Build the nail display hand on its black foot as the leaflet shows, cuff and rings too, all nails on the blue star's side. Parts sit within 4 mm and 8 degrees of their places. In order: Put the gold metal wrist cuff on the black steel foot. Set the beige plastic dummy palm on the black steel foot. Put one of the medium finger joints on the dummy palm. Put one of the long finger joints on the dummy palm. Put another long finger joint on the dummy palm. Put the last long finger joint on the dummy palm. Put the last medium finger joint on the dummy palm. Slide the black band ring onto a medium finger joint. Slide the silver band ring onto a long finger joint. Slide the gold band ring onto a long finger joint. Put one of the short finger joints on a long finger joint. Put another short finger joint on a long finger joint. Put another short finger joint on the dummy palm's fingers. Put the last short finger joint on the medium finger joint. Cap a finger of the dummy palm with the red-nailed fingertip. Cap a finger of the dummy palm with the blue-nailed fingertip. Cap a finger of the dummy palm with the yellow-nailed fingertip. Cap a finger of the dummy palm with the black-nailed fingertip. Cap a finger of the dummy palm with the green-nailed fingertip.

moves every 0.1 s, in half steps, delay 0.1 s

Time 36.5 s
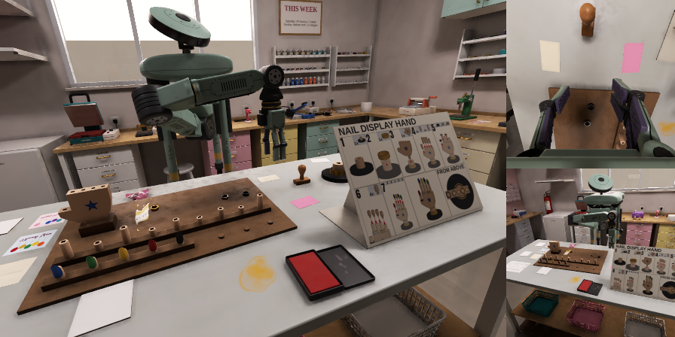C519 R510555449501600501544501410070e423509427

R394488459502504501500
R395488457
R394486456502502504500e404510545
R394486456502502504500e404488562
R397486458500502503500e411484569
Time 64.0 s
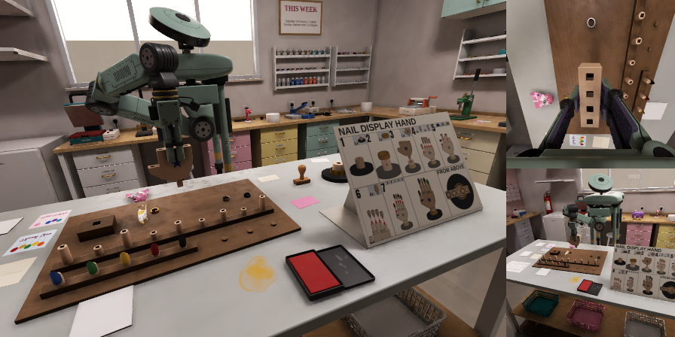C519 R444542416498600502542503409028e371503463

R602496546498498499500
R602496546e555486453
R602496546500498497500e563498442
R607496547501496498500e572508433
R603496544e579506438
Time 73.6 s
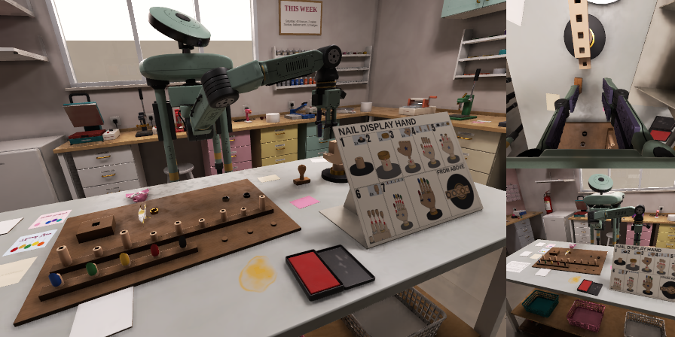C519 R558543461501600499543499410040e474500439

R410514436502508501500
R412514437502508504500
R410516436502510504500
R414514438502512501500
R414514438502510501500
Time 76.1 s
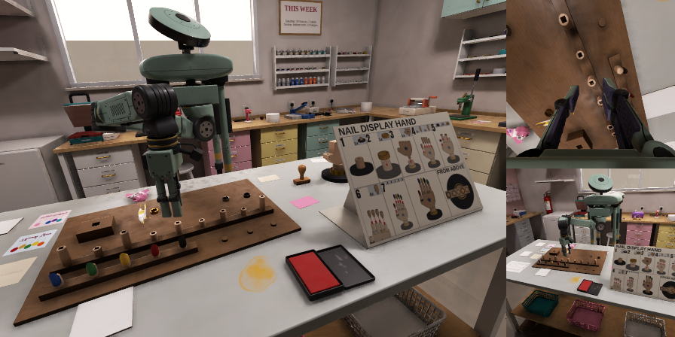C519 R447566382498600503502503400040e384517442

R500514500
R502508501
hold
R500502500
hold
hold
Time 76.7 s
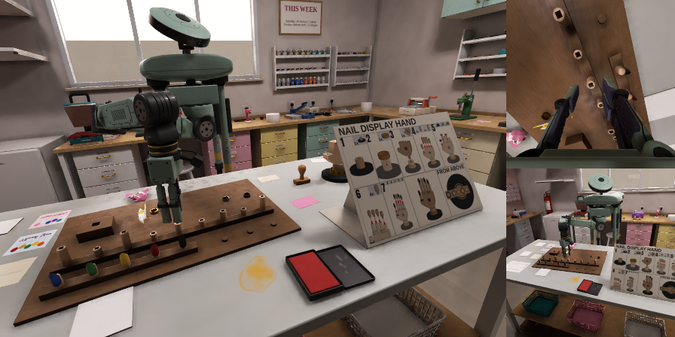C519 R447569382498600503502503400040e383519442

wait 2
R500512500500500500490
R500528500
R500540500
R500546500
R500538500
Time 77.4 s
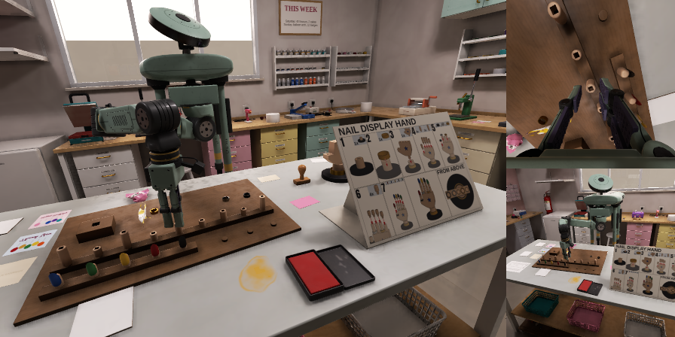C519 R447574382498600503502503400030e383521442

R500526500
hold
R502502501
hold
R500500500
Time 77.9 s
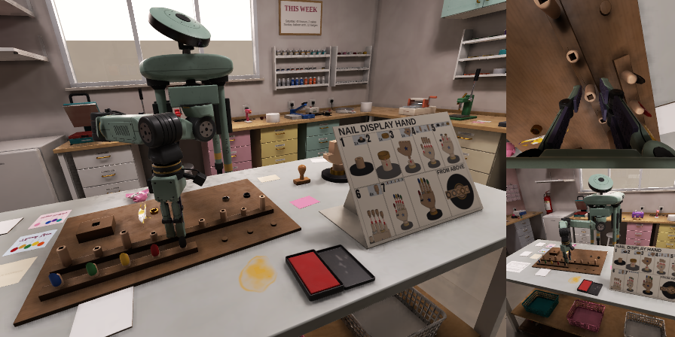C519 R447580382498600503502503400030e382524442

R500500500500500500470
hold
R500500500
hold
hold
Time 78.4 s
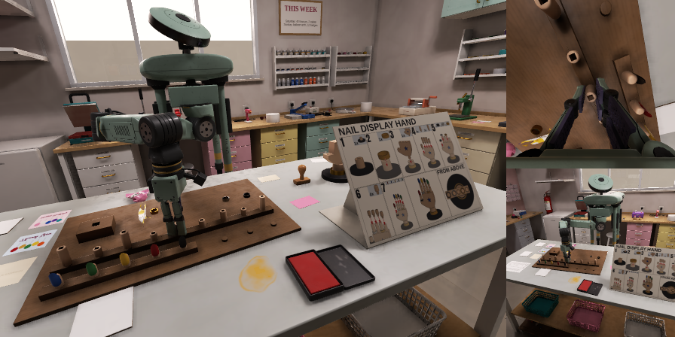C519 R447580382498600503502503400016e382524442

hold
hold
hold
hold
hold
R500484500
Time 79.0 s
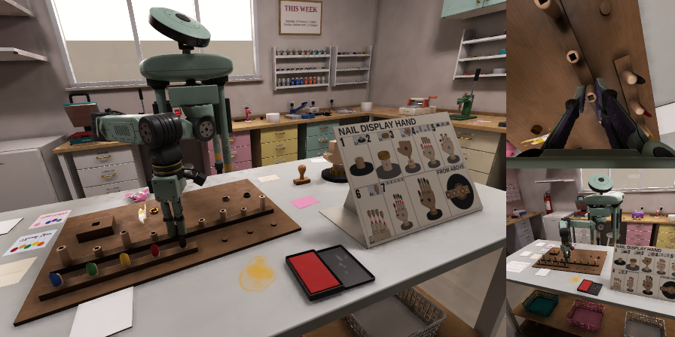C519 R447580382498600503502503400015e382524442

R503464500
R517446510
R536440526
R559444542500498500500
R578454556
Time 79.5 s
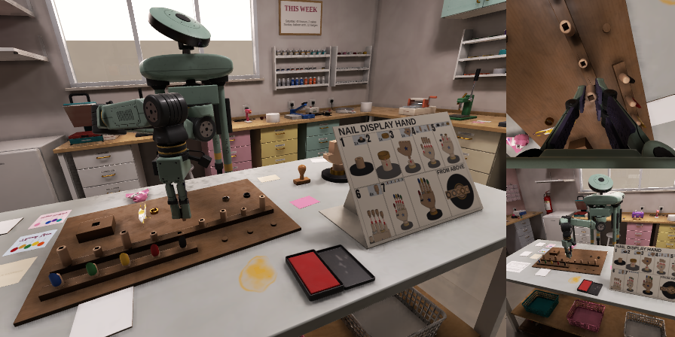C519 R452568385498600502502502400015e384519442

R590466564500498500500
R591476565500498500500
R593478569501498498500
R590480567501498498500
R590480567500498497500
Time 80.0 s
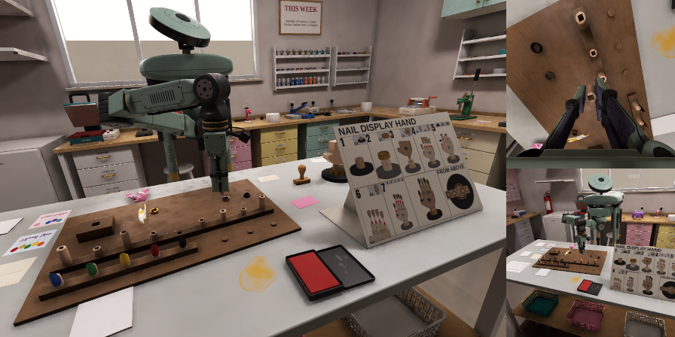C519 R476560403498600502504502400015e394512438

R590480567500496497500
R593478566
R591480565500498500500
R593480566500498500500
R592480568501496498500e580498478
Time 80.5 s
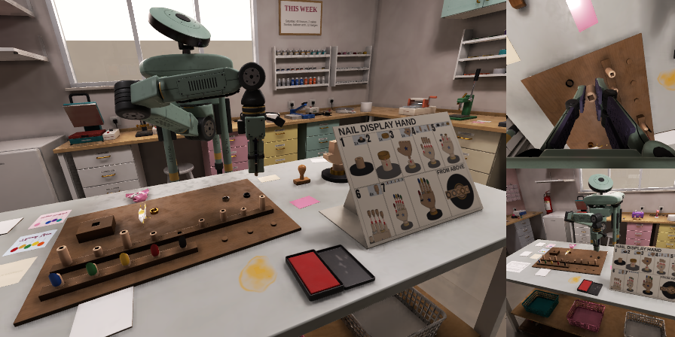C519 R501555420498600501507501400015e411505433

R590478567e583512476
R590480567500498497500e591500486
R591480565498498499500e592484499
R593478569498496499500
R592478568
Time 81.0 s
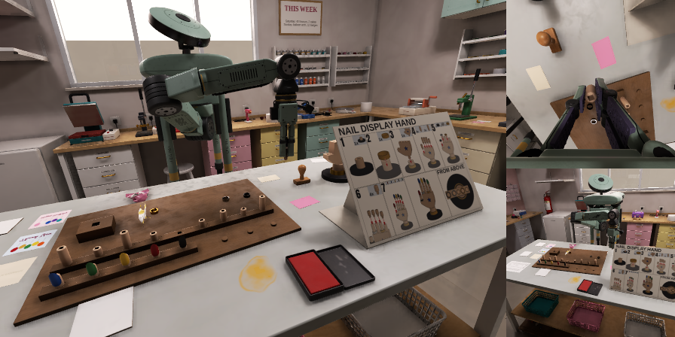C519 R525549438499600501509501400015e434503429

R590480567500496497500e601508506
R592480568e605514511
R591482565e602500526
R590480567498498499500e598488538
R587482564e593490542
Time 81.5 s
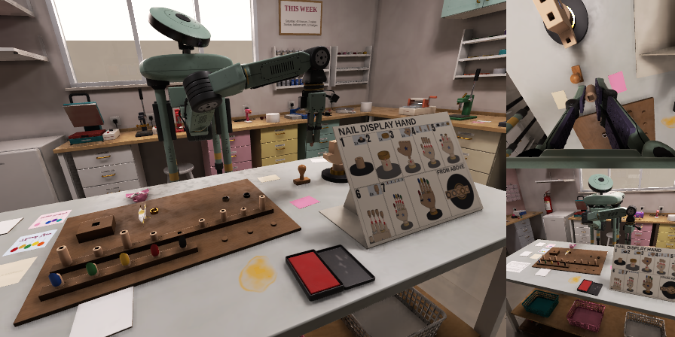C519 R550543457499600500512501401015e462502433

R579496559
R567512548500498497500
R541524529
R517528510
R504522501
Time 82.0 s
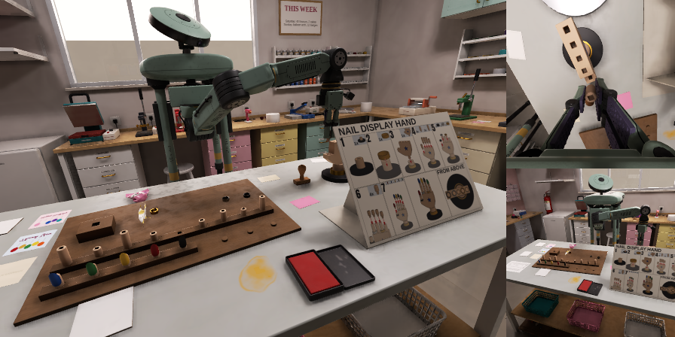C519 R566545469500600499513499401015e482502443

R500514500
R498508499
R498506499
hold
hold
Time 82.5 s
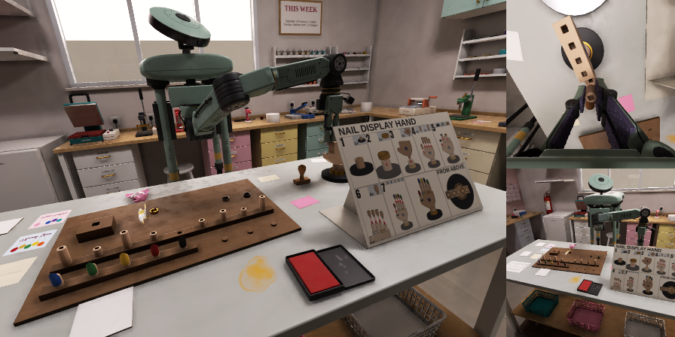C519 R567548469500600499513499401015e482503442

hold
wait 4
R500516500
R500530500
R500536500
R500534500
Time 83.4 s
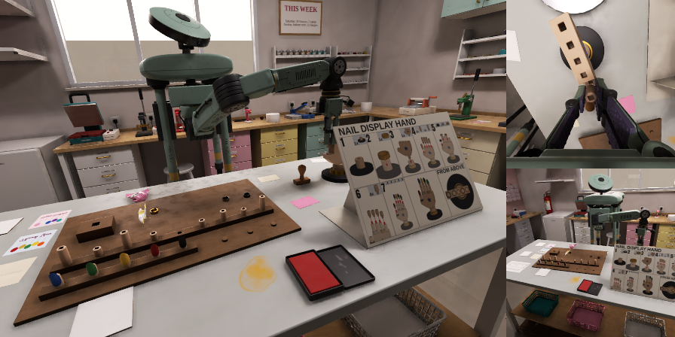C519 R567551469500600499513499401015e482505441

R500526500
R500518500
R500508500
R500502500
hold
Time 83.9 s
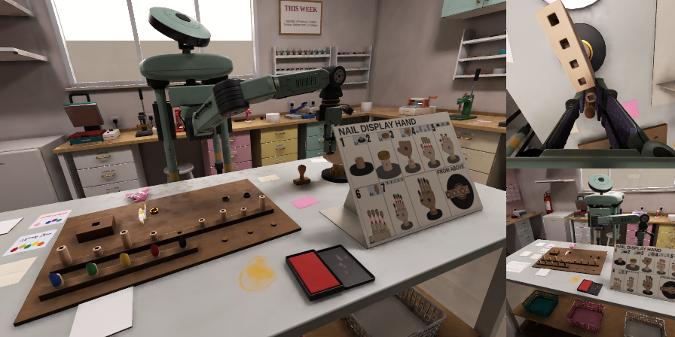C519 R567557469500600499513499401015e482507440

hold
R500506500
R500512500
R500510500
hold
hold
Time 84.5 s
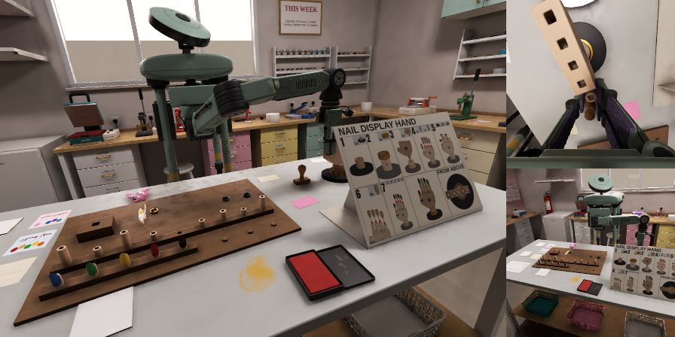C519 R567559469500600499513499401015e482508439

R500500500500500500515
hold
hold
hold
hold
hold
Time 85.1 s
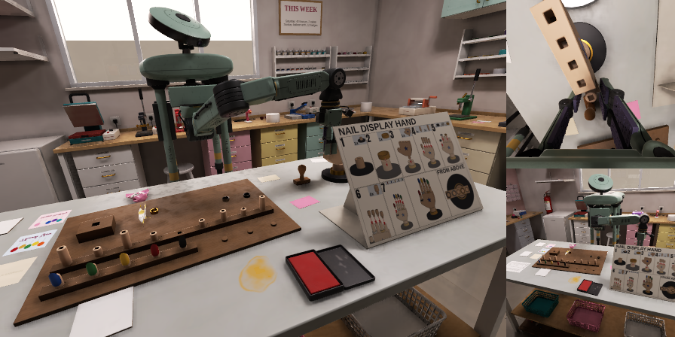C519 R567559469500600499513499401030e482508439

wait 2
R500492500
R500482500
R500468500
R498458499
R484450491500498500500
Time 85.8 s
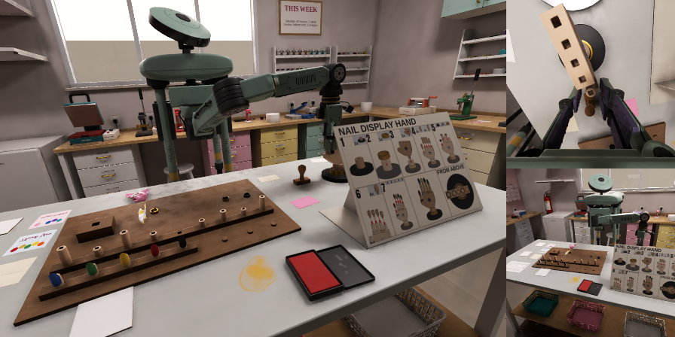C519 R567554469500600499513499401030e482507440

R466450478
R442462461500496500500
R420480447502494501500
R405494440502492501500
R405502440502492501500
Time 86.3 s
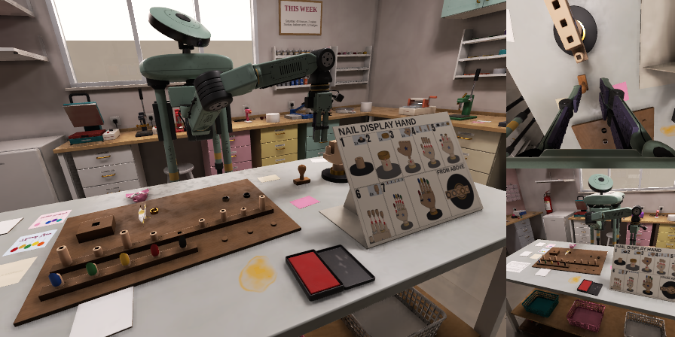C519 R552545460500600500517500401030e470502436

R405506437500492503500
R408508439500492503500
R404510439502492501500
R402508437502492501500
R404508439500492503500
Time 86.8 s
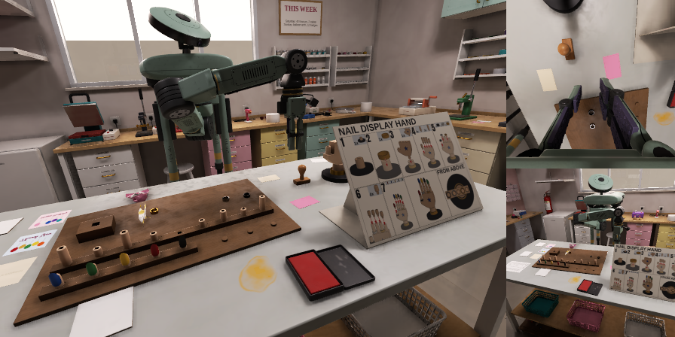C519 R527546444501600500524500403030e443505428

R407508438500492503500
R407508438502490501500
R405508440502490501500e407516513
R404508439499490502500e407500524
R405506440499490502500e415506526
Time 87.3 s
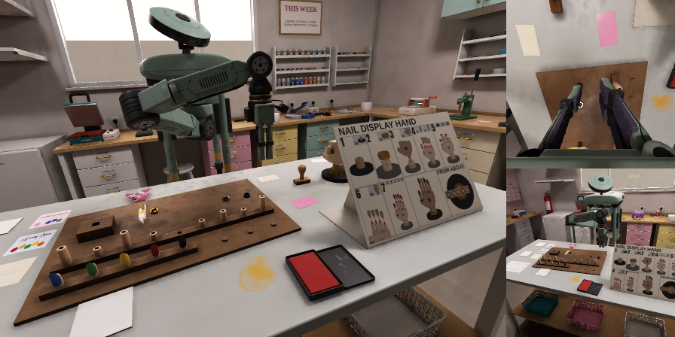C519 R501548427500600501533501405030e417511428

R408506439500490503500e422502530
R407508438502490501500e424494537
R404508439502490501500e431502534
R407506441499492502500e437500536
R408508439499492502500e445490539
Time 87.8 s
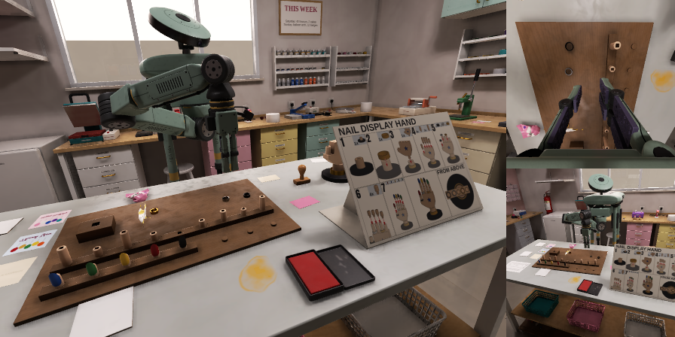C519 R476550411500600502541502409030e395512437

R407508441502490501500e451500534
R405506440502490501500
R404508439499490502500e462504529
R405508437499490502500e467490533
R407506438500490500500e475496524
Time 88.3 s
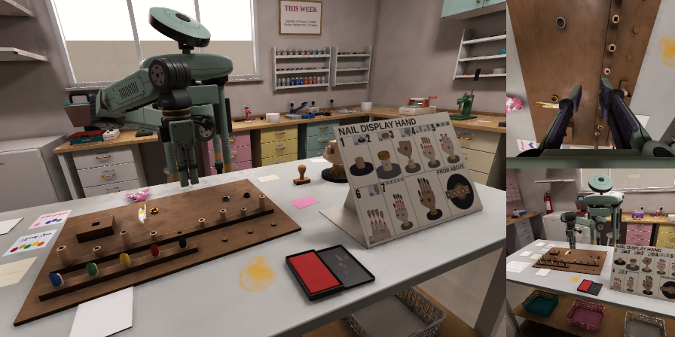C519 R450552395499600502549502413030e382513445

R405506440500492500500
R405508440499492502500
R404508439499492502500
R407508438499492502500
R407508438499492502500
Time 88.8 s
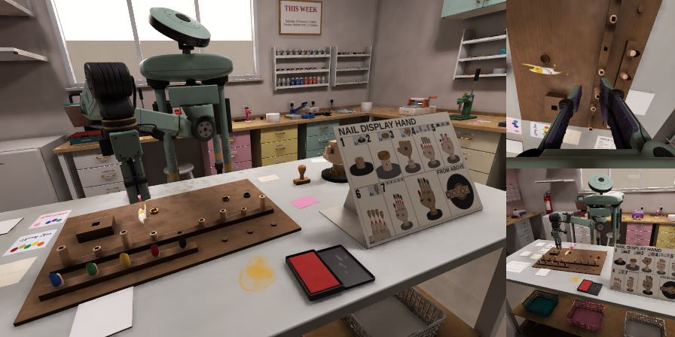C519 R425554378500600503556503417030e377515449

R407508438499492502500
R408508439499492502500
R410512440499494502500
R421522446499494502500
R434532455
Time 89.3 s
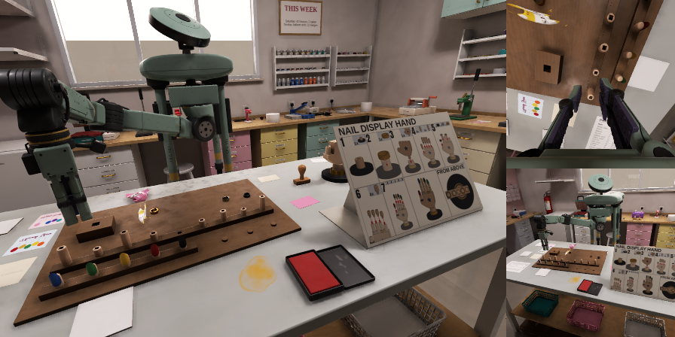C519 R400557362499600503561503421030e379517446

R459536471499498502500
R485532487499498502500
R499522494
R501514498
R503508500
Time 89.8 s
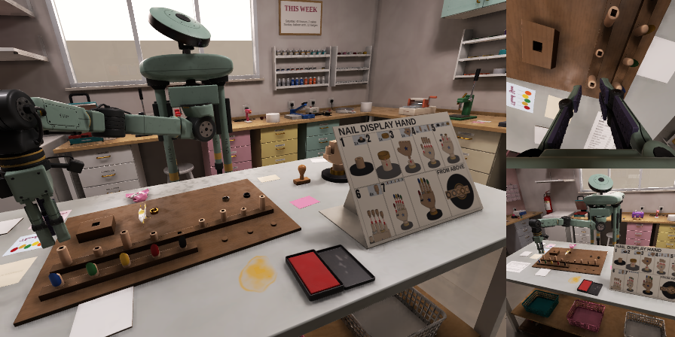C519 R392565357499600504563503423030e382521443

hold
hold
R500500500
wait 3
R500516500
R501532498
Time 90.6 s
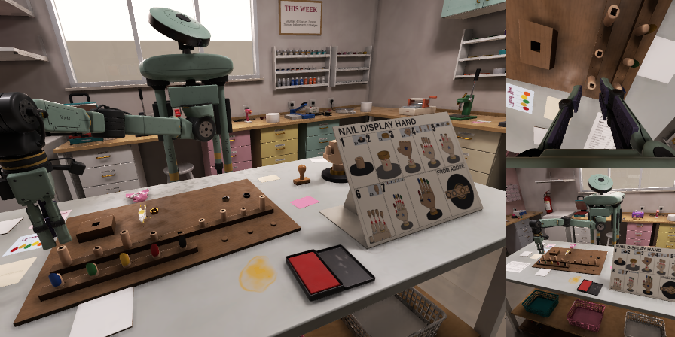C519 R392566357499600503563503423030e381522443

R500548497
R500554500
R499546502
R500528500
R501512498
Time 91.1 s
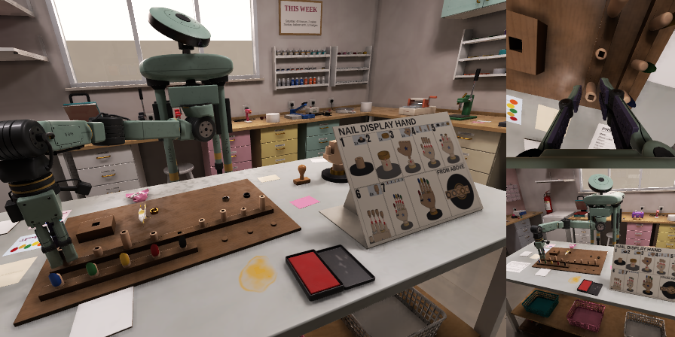C519 R392577357499600503563503423030e379528443

R500504500
hold
hold
R500500500500500500470
hold
hold
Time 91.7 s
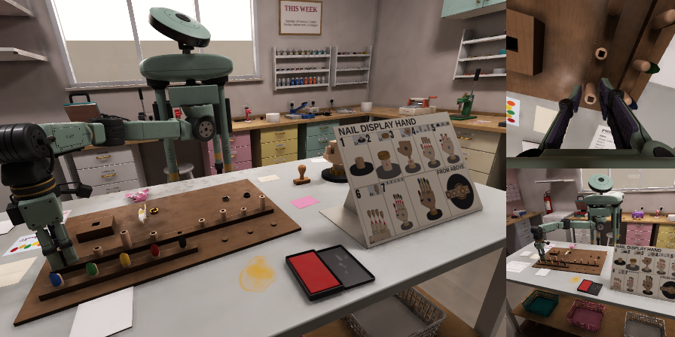C519 R392578357499600503563503423029e379528443

hold
hold
hold
hold
hold
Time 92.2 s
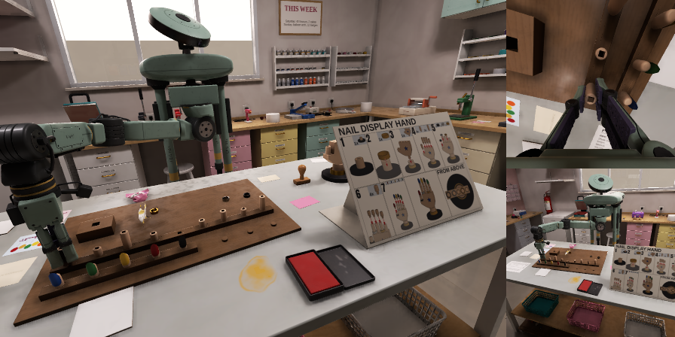C519 R392578357499600503563503423015e379528443

hold
hold
R500484500
R504466501
R516446512
R531438525
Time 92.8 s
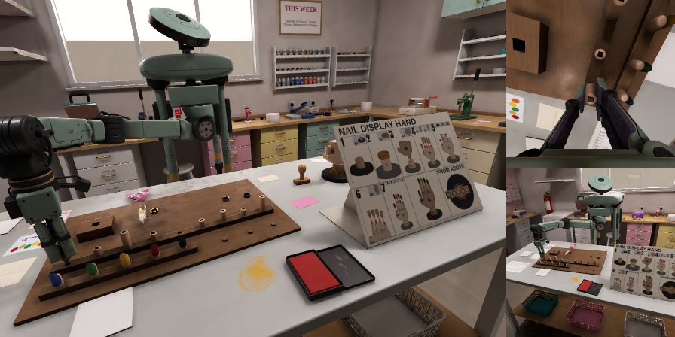C519 R393574357499600503563503422015e379527443

R553444546
R573454560e479466529
R580468570501498498500e478460534
R582476571e482464532
R582482571
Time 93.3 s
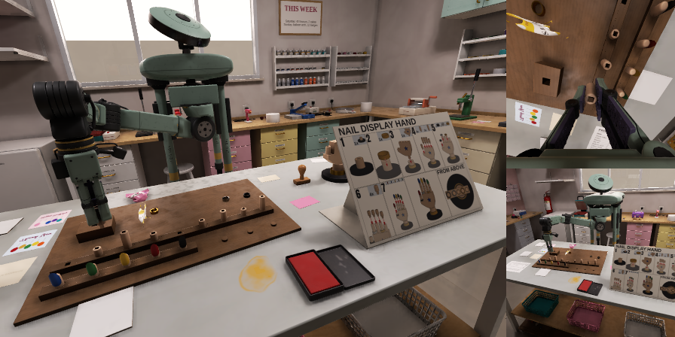C519 R410561371498600502564503423015e375517450

R585482573
R584480572
R584480572501498498500
R585480573
R585480570
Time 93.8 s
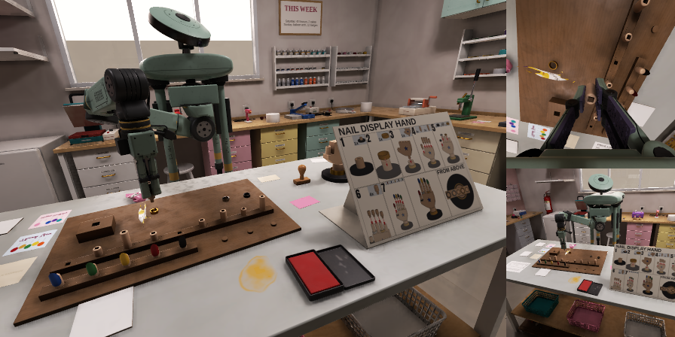C519 R432556391498600502565502424015e373511455

R588480570e515490489
R588480570501498498500e519492484
R587480567e524484483
R588480566e534474480
R593480566e542468479
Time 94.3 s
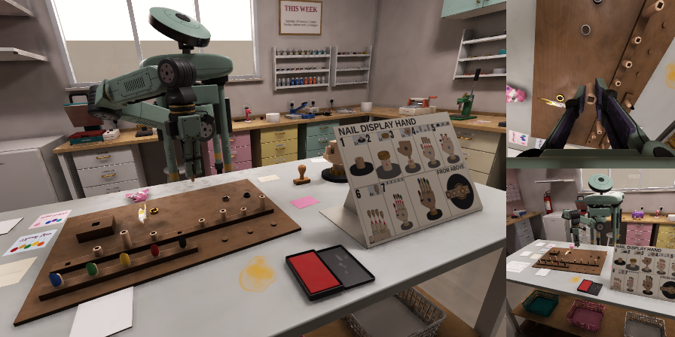C519 R455550409498600501565502424015e378506453

R594480565501498498500
R593480562e553484467
R595480560500498497500e561504453
R596480559e569508448
R594480557
